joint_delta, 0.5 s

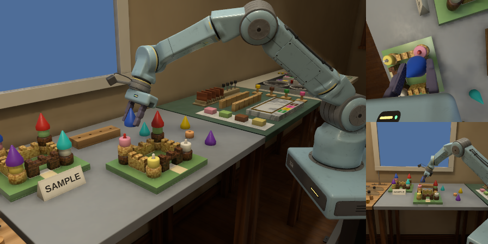R joints -10 46 -26 75 37 63 82, 739 22 150, 36 35 -86, 70 -71 1, 41. Torso joints 509. Camera 609 892 439, -4 -94 -33, -100 4 1

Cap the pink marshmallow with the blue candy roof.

R493538501456505498524496
